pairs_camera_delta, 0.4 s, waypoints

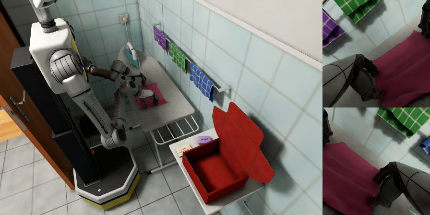R -77 -29 1401, 13 69 72, 92 -36 18, 45, tips 13 20 135, 25 82 136, 6 82 136, -11 82 132. L -166 -171 1553, 13 68 72, -91 37 -18, 46, tips 14 -20 134, 25 -82 135, 7 -82 135, -11 -83 131. Base. Camera 999, -6 -71 -70

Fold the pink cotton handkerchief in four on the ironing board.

R: position x=+1 y=+4 z=+4 rotation rx=+0.0 ry=-0.3 rz=-0.4 grip=+1 thumb thumb_x=+0 thumb_y=+0 thumb_z=+0 index index_x=+0 index_y=-1 index_z=+0 middle middle_x=+0 middle_y=-1 middle_z=+0 ring ring_x=+0 ring_y=+1 ring_z=+0 | L: position x=+1 y=+5 z=+6 rotation rx=+0.3 ry=+0.0 rz=+0.4 grip=+1 thumb thumb_x=+0 thumb_y=-1 thumb_z=+0 index index_x=+0 index_y=+0 index_z=+0 middle middle_x=+0 middle_y=+0 middle_z=+0 ring ring_x=+0 ring_y=+0 ring_z=+0 | base forward=+0 left=+1 turn_left=+0.0
